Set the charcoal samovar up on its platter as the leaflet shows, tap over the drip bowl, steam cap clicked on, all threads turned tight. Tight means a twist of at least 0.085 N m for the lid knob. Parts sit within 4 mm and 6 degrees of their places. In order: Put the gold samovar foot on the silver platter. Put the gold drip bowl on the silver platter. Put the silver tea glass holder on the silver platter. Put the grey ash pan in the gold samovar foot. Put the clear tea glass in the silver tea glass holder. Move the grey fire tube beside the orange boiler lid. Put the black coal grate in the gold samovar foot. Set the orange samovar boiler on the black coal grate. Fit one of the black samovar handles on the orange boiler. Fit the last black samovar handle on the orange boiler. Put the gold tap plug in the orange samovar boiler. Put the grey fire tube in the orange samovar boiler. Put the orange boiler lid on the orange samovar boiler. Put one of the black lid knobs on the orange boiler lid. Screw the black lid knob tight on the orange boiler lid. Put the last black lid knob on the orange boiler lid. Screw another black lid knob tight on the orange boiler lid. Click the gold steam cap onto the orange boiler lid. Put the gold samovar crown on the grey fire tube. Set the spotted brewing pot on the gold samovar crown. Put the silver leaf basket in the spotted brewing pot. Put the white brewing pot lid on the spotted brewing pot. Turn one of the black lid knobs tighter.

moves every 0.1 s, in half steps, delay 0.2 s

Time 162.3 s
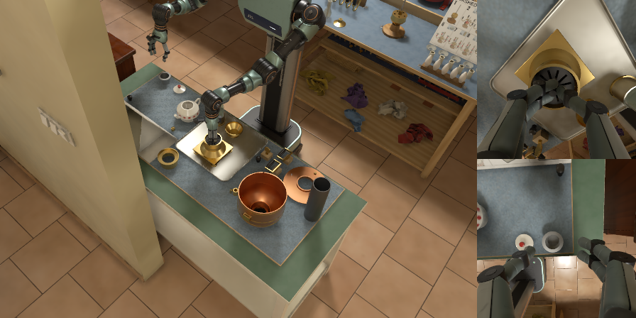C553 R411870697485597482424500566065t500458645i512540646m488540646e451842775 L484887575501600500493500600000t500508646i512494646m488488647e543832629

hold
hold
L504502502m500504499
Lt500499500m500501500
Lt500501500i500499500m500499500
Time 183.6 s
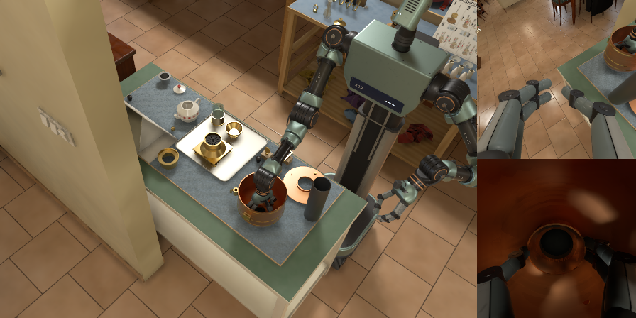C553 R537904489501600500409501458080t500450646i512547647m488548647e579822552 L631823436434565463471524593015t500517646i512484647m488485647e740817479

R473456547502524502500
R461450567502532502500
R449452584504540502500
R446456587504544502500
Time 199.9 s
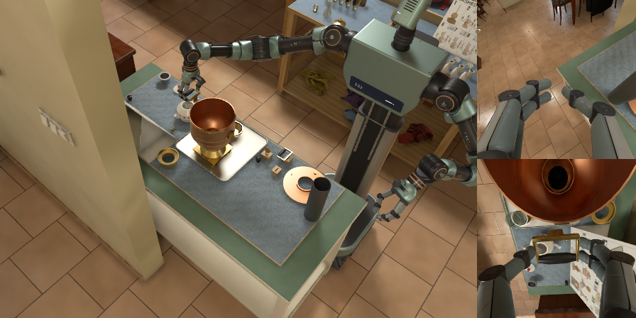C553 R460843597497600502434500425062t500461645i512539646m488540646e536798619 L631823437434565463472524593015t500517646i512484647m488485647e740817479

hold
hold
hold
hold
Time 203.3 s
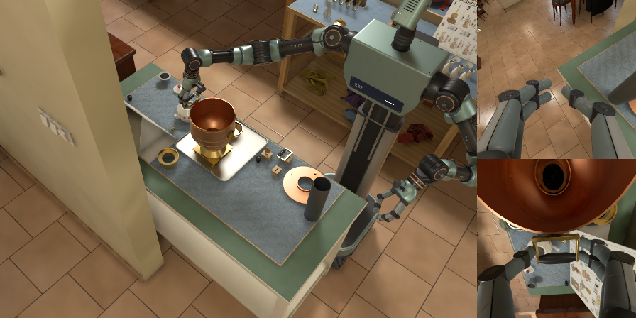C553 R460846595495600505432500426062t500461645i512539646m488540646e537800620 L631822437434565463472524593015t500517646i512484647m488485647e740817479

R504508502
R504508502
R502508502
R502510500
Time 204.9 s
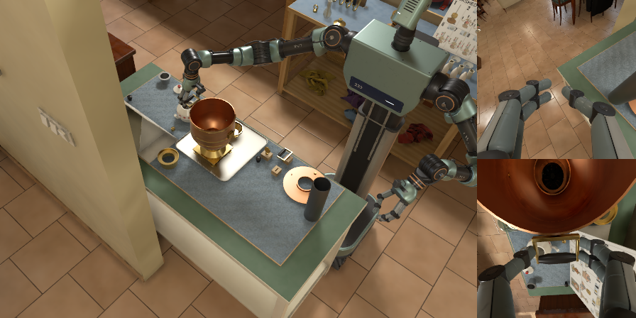C553 R460846595495600505433500426062t500461645i512539646m488540646e537800620 L631822437434565463472524593015t500517646i512484647m488485647e740817479

hold
hold
hold
R504500500
R504504500
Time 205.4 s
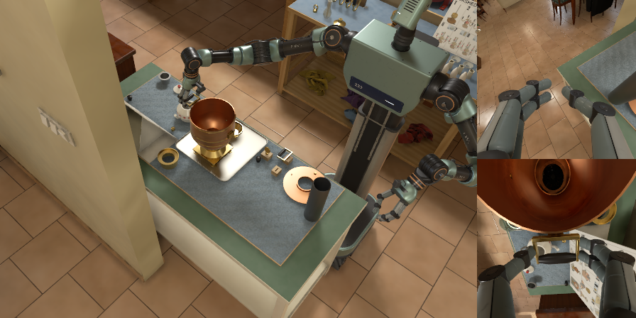C553 R460846595495600505433500426062t500461645i512539646m488540646e537800620 L631823437434565463471524593015t500517646i512484647m488485647e740817479

R502508502500498502500
R502508502
R502508502
R504508500
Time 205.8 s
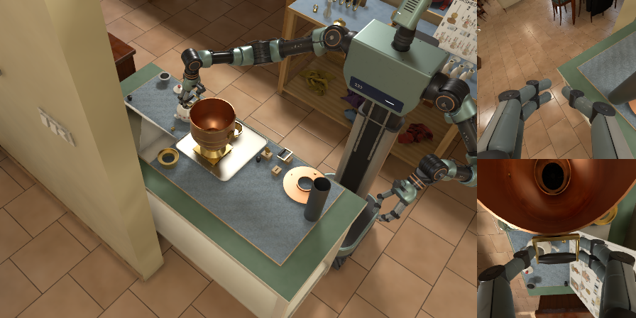C553 R460847595494600505433500426062t500461645i512539646m488540646e537801620 L631823437434565463471524593015t500517646i512484647m488485647e740817479

R504508500
R504508500
R504512500
R502512502
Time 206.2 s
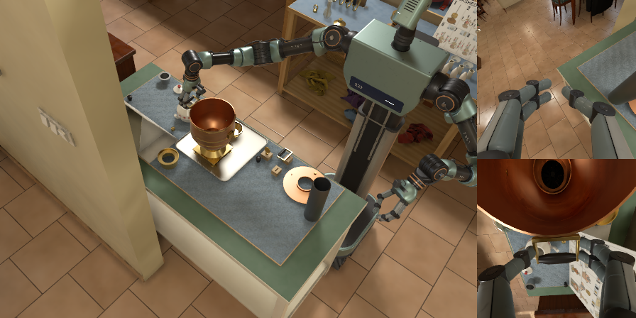C553 R460850595494600505433499426062t500461645i512539646m488540646e538801620 L631822437434565463472524593015t500517646i512484647m488485647e740817479

R504508502
R504506502
R504506500
R504508500
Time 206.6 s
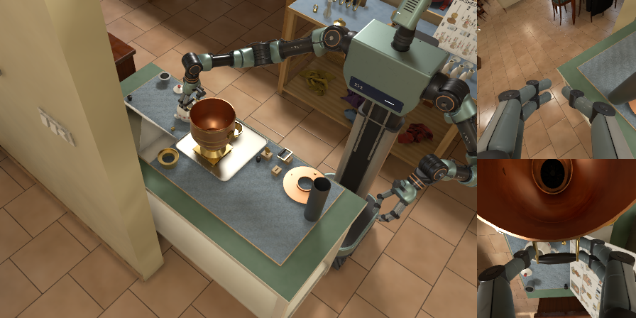C553 R460852595494600505433500426062t500461645i512539646m488540646e538802620 L631823437434565463471524593015t500517646i512484647m488485647e740817479

R504506500
hold
hold
Rt500517498i500487499m500485498
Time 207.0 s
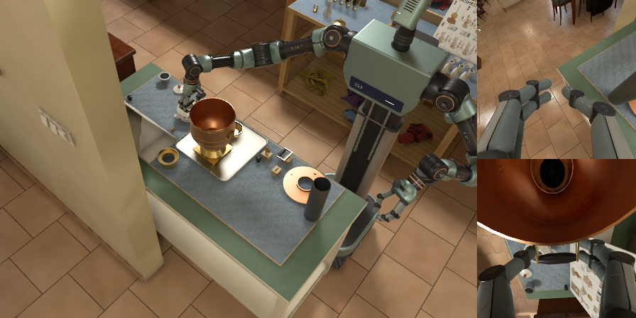C553 R460854595494600505433500426062t500461645i512539646m488540646e538803619 L631822437434565463472524593015t500517646i512484647m488485647e740817479

Rt500504500i500497500m500496500
Rt500499500i500501500m500501500
Rt500498500i500502500m500502500
Rt500497500i500503500m500503500
R502498502t500495500i500505500m500505500
Rt500494500i500505500m500505500
Rt500496500i500503500m500503500
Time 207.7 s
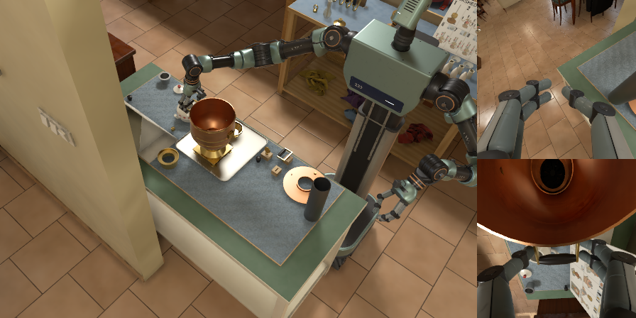C553 R460854595494600505433500426071t500456645i512543646m488544647e538803619 L631823437434565463471524593015t500517646i512484647m488485647e740817479

hold
hold
R504490502
R506466499
R509444495498502500500i500501500
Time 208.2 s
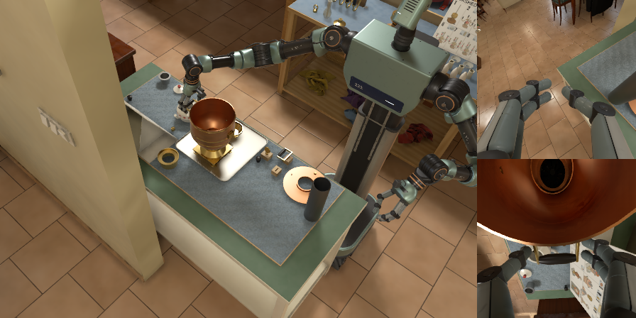C553 R460854595494600505433500426077t500452645i512546646m488546647e538803619 L631822437434565463471524593015t500517646i512484647m488485647e740817479

R522432481496502502500
R539428467494504503500m500501500
R556428459
R571432456496502500500t500499500i500501500
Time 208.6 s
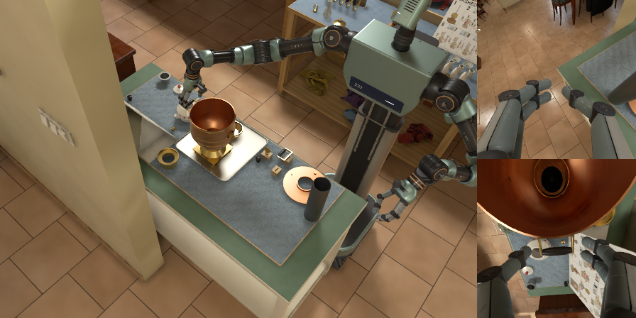C553 R463842592493600503432497426077t500452645i512547646m488546647e538800624 L631823437434565463471524593015t500517646i512484647m488485647e740817479

R583444452494500499500
R591460451496498496500m500501500
R593480453495496494500
R595496455495496493500t500499500i500501500
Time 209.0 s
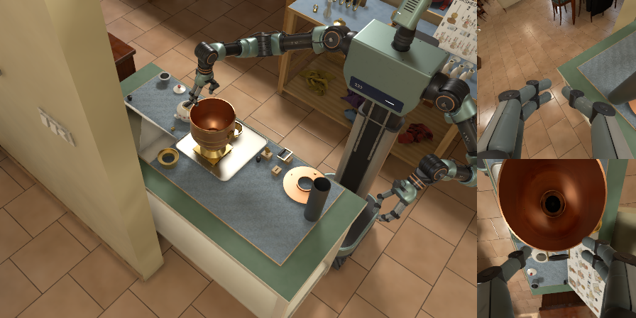C553 R479829582492600500432494427078t500452645i512547646m488547647e540797633 L631823437434565463472524593015t500517646i512484647m488485647e740817479

R600512458495498489500
R596526463495498489500
R593540467495496489500
R587552472497496488500t500499500i500501500m500501500
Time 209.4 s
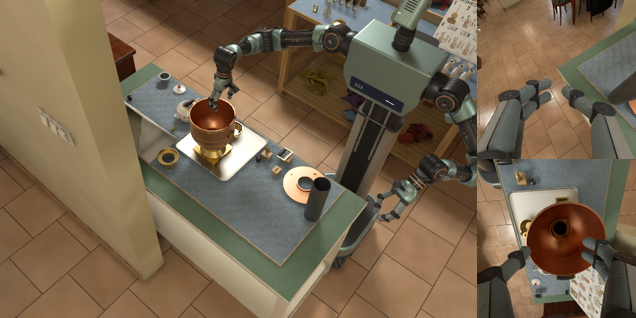C553 R497829573496600498433496426080t500451645i512548646m488548647e542796637 L631823437434565463471524593015t500517646i512484647m488485647e740817479

R584564476497496488500
R576570481497494490500i500501500
R573576484497494492500m500501500
R571580488497496494500t500499500i500501500
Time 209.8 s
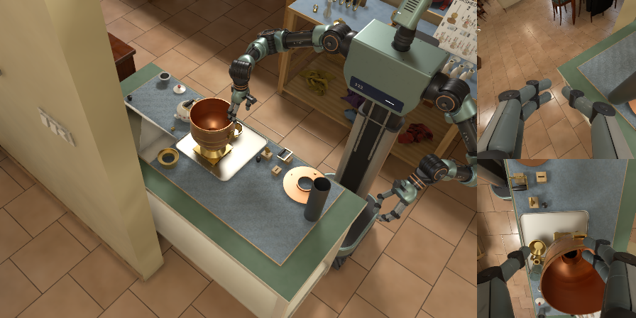C553 R518843566505600495436499424081t500450645i512548646m488548647e548804640 L631823437434565463471524593015t500517646i512484647m488485647e740817479

R570578492498498496500m500501500
R572578494496498496500i500501500m500501500
R574578497m500501500
R577574501498500498500t500499500i500501500m500501500
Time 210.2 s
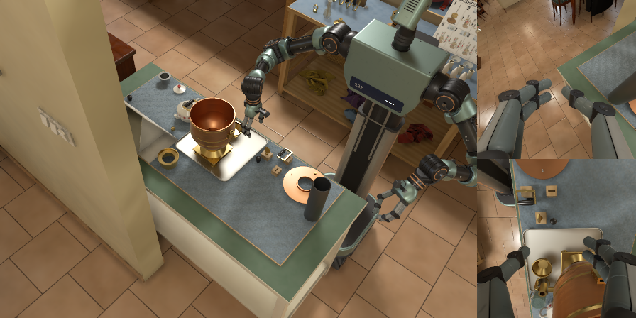C553 R532858564509599494438501422082t500450645i512549646m488549647e556815639 L631823437434565463471524593015t500517646i512484647m488485647e740817479

R579570503498502498500i500501500m500501500
R583568506498504498500t500499500i500502500m500501500
R584560510498506498500i500501500m500501500
R580550513498506500500
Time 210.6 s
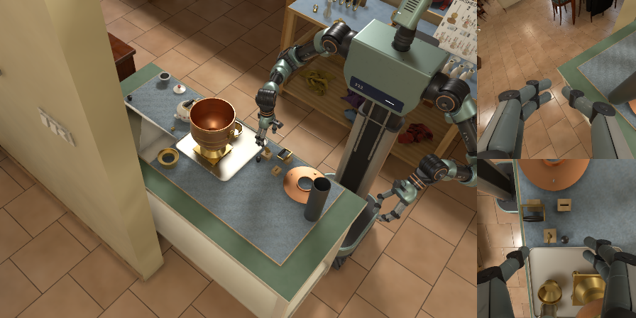C553 R548875563510599492438500422084t500449645i512550646m488550647e574828640 L631823437434565463472524593015t500517646i512484647m488485647e740818479

R564536515500506500500
R546522511500506500500
R523510505
hold
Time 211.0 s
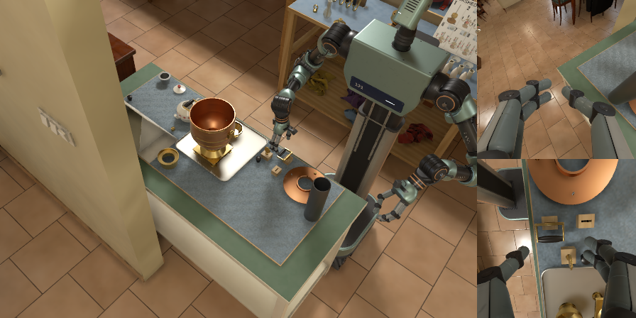C553 R565886566510599490434500425085t500449645i512550646m488550647e595835642 L632823437434565463471524593015t500517646i512484647m488485647e740818479

R500500502
hold
R502508502
R504532504502498500500
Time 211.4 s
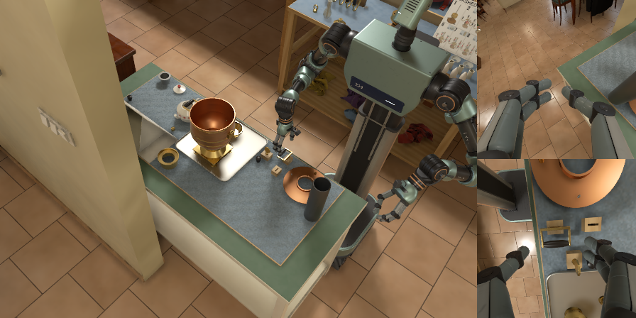C553 R568888566510599490433499426085t500449645i512550646m488550647e599835642 L631823437434565463471524593015t500517646i512484647m488485647e739818479

R504554502502496500500
R506560499
R506552497
R506540499
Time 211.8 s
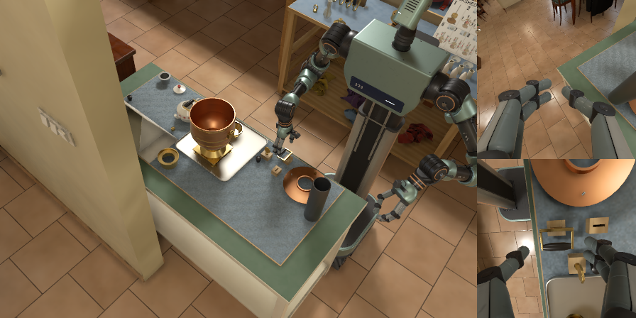C553 R568896566511599491434501425085t500449645i512550646m488550647e605838638 L632823437434565463471524593015t500517646i512484647m488485647e739818479

R504526500
R502512502
hold
R500498502
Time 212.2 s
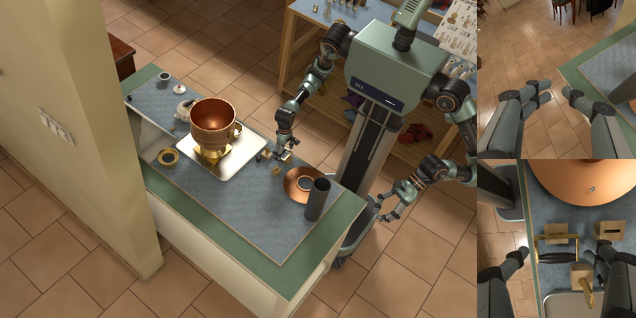C553 R569904565511599491434501424085t500449645i512550646m488550647e609839635 L631823437434565463471524593015t500517646i512484647m488485647e739818479

Rt500506500i500494500m500494500
Rt500513500i500488500m500488500
Ri500488500m500488500
Ri500488500m500488500
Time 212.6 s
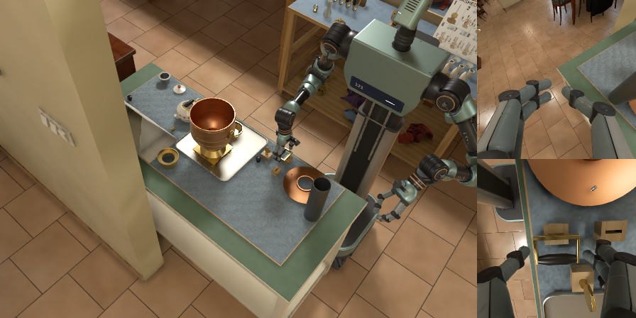C553 R569904565511599491434500424074t500454646i512545646m488545647e609839635 L631823437434565463471524593015t500517646i512484647m488485647e739818479

Rt500493500i500499500m500499500
Rt500504499i500493499m500493499
Rt500516498i500487498m500487498
Rt500522497i500482497m500482497
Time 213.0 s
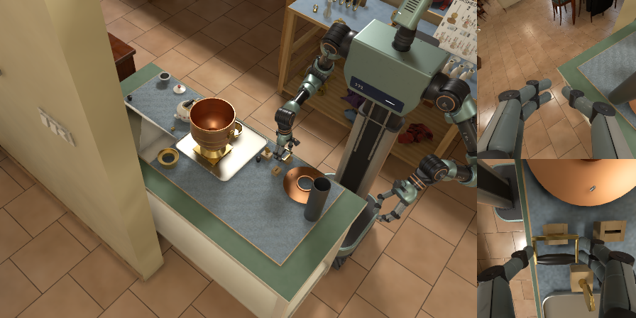C553 R569904565510599491434500425066t500456646i512539647m488539647e609839635 L631823437434565463471524593015t500517646i512484647m488485647e739818479

Ri500482497m500482497
Rt500524495i500477496m500477496
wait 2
R502480504
R502462504
R500456504500504500500
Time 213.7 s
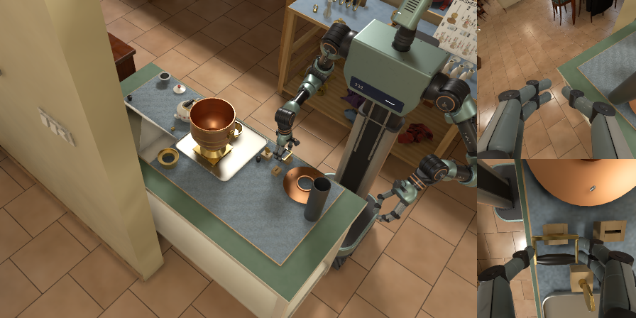C553 R569904565510599491434500425062t500459645i512538646m488538646e608839636 L631823437434565463471524593015t500517646i512484647m488485647e740818479

R500454502500510500500
R498454500500518500500
R492458497500528500500
R477466491500534500500
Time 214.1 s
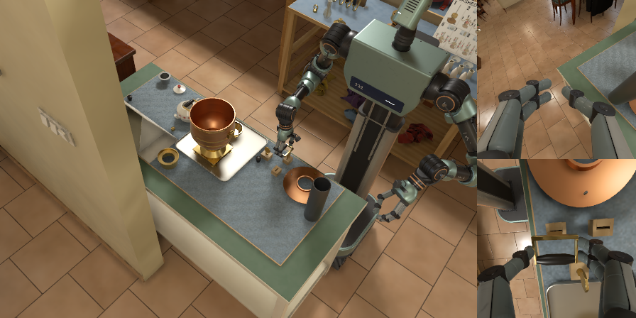C553 R569894566510599491430500428062t500458645i512537646m488537647e605837639 L631822437434565463471524593015t500517646i512484647m488485647e740818479

R462476482500536500500
R456484481500538500500
R455486479500538500500
R456486481500536500500
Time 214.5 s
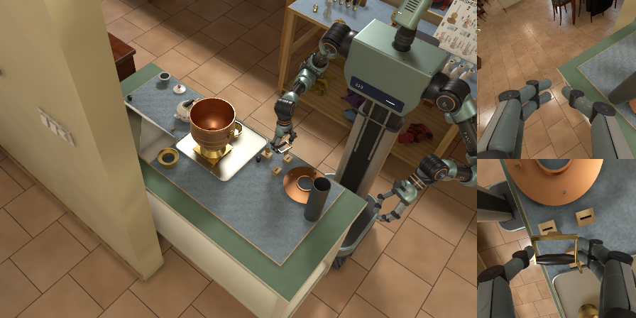C553 R563888563507599489414500448062t500458645i512537646m488537647e597837638 L632823437434565463471524593015t500517646i512484647m488485647e739818479

R456484481500536500500
R456484481500536500500
R458486481500534502500
R466488484500526502500
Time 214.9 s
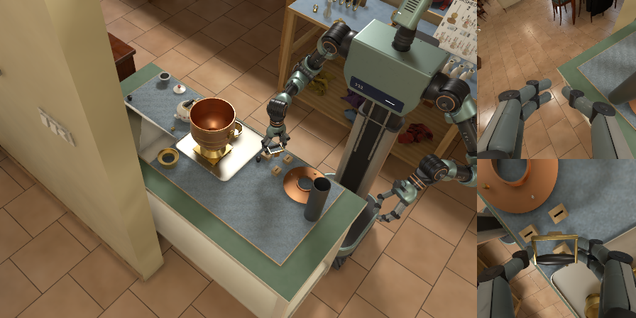C553 R553885558504599488403501474062t500458645i512537646m488537647e589838633 L631823437434565463471524593015t500517646i512484647m488485647e740818479

R475490489500520500500
R488494497500512500500
hold
R500498502
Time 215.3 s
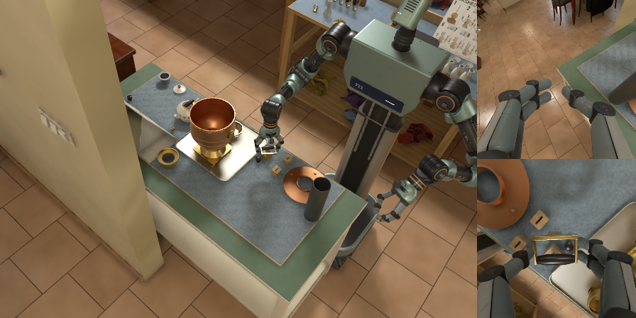C553 R546884555502599487400501491062t500458645i512537646m488537647e586838629 L631823437434565463471524593015t500517646i512484647m488485647e740818479

hold
B499500500
B492501500
B479503500
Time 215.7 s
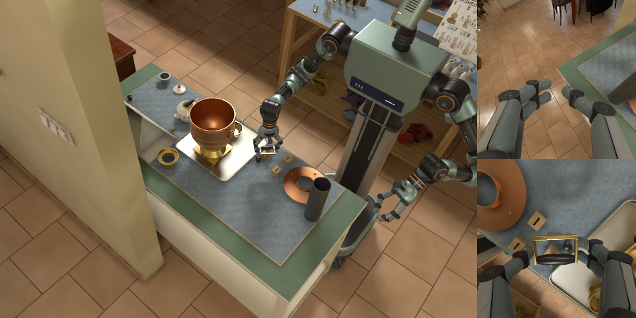C553 R546883555501599487400500493062t500458645i512537646m488537647e585838629 L631823437434565463471524593015t500517646i512484647m488485647e740818480

B464504499
B452505499
B445506499
B442507499
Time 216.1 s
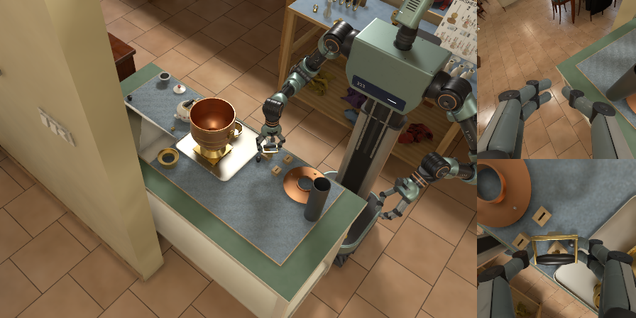C553 R553884561502599488400501493062t500458645i512537646m488537647e596838640 L638823444434565463472524593015t500517646i512484647m488485647e751816488

B445507499
B451506500
B462504500
B476503499
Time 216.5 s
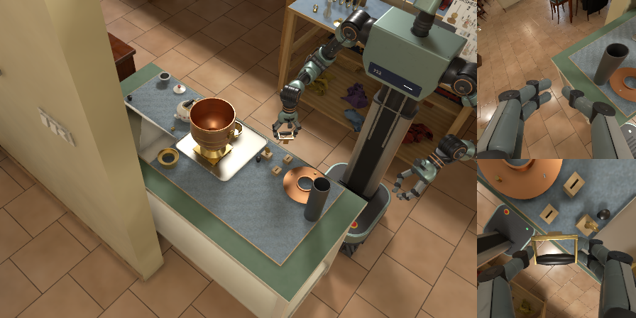C553 R572883580501599487400500493062t500458645i512537646m488537647e614838655 L658822462433565463472525593015t500517646i512484647m488485647e767818505

B489501499
hold
hold
hold
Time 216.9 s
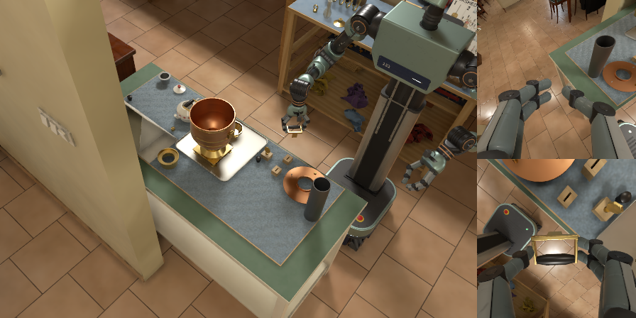C553 R579883586501599487400500494062t500458645i512537646m488537647e619838660 L665822469433564463472525593015t500517646i512484647m488485647e772818510

hold
hold
R492488499500512500500
R477482489500524500500
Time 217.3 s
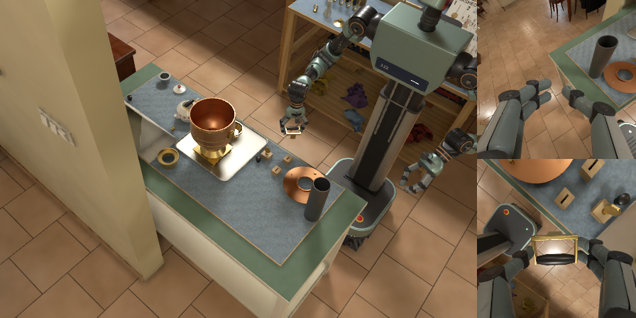C553 R578884585501599488400500494062t500458645i512537646m488537647e618838660 L663823467433565463472524593015t500517646i512484647m488485647e772817509

R463476480500532500500
R455470475500542500500 L498500498
R447462474500552500500
R442458472500558500500
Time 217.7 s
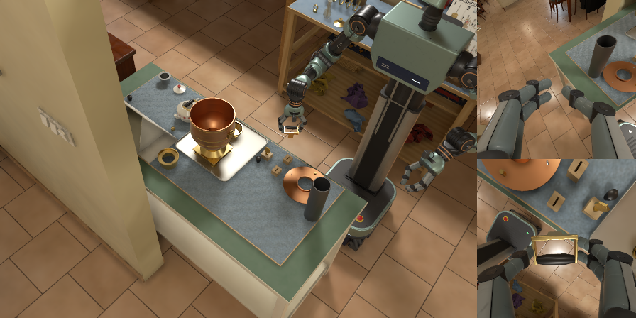C553 R574880583499599487400501509062t500458645i512537646m488537647e615838656 L664823467433565463472524593015t500517646i512484647m488485647e772818509

R440456471502560500500
R438454467502562500500
R438456467500560500500
R438456467500562500500
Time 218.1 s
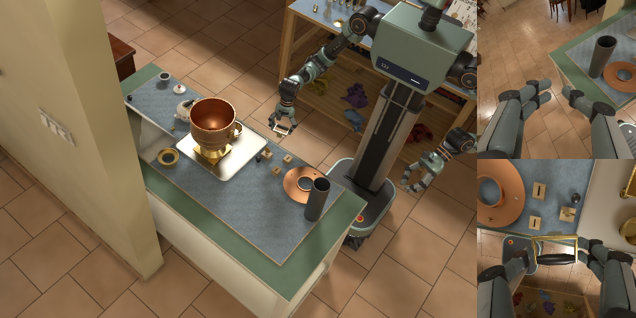C553 R559871575495599490416501554062t500458645i512537646m488537647e604837641 L663823467433565463472524593015t500517646i512484647m488485647e772818509

R438454469500562500500
R436454469500562500500
R436454467500562502500
R438454467500562500500
